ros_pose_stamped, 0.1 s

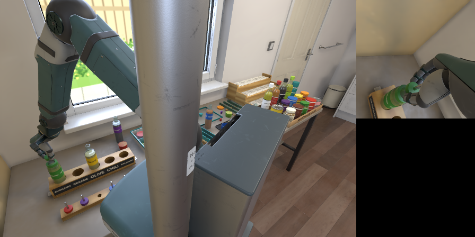R 599 171 987, 1 0 -100, 96 27 1, 25, tips 15 25 125, 19 65 125, 3 65 125. Base. Camera -153 281 1518, 51 -68 -53, -79 -61 2
pose: {position: {x: 0.5989, y: 0.1706, z: 0.9867}, orientation: {x: 0.603, y: 0.798, z: 0.004, w: 0.001}}
gripper: {position: 0.0253}
thumb: {thumb_x: 0.0147, thumb_y: 0.0247, thumb_z: 0.1249}
index: {index_x: 0.0191, index_y: 0.0647, index_z: 0.1254}
middle: {middle_x: 0.0033, middle_y: 0.0653, middle_z: 0.1247}
base: {forward: 0.0000, left: 0.0000, turn_left: 0.000}

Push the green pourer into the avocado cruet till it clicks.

pose: {position: {x: 0.5977, y: 0.1704, z: 0.9917}, orientation: {x: 0.605, y: 0.796, z: 0.001, w: 0.001}}
gripper: {position: 0.0335}
thumb: {thumb_x: 0.0147, thumb_y: 0.0199, thumb_z: 0.1244}
index: {index_x: 0.0186, index_y: 0.0714, index_z: 0.1255}
middle: {middle_x: 0.0034, middle_y: 0.0725, middle_z: 0.1247}
